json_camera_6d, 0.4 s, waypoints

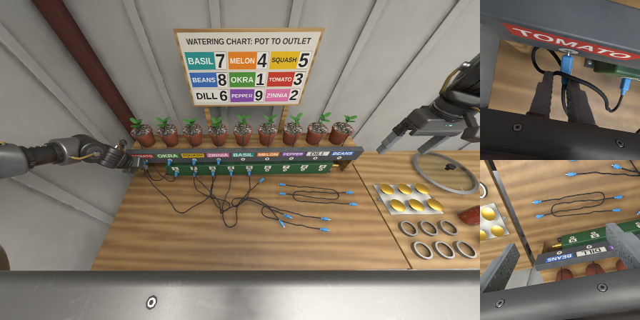R 464 -30 455, 0 62 79, -100 1 -1, 110. L -485 35 797, -1 23 97, 100 -1 1, 18. Base. Head 0 52. Camera 781, 0 -62 -79
{"right": {"position": [0.464, -0.030, 0.455], "rotation": [0.009, 0.786, -0.618, -1.000, 0.007, -0.006], "gripper": 0.110}, "left": {"position": [-0.485, 0.035, 0.797], "rotation": [-0.010, -0.973, 0.232, 1.000, -0.008, 0.009], "gripper": 0.018}, "base": [0.000, 0.000, 0.000], "head": [-0.001, 0.906]}

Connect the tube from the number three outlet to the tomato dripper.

{"right": {"position": [0.464, -0.032, 0.458], "rotation": [0.001, 0.785, -0.619, -1.000, 0.000, 0.000], "gripper": 0.110}, "left": {"position": [-0.485, 0.026, 0.804], "rotation": [-0.015, -0.974, 0.228, 1.000, -0.013, 0.011], "gripper": 0.018}, "base": [0.000, 0.000, -0.001], "head": [-0.001, 0.906]}
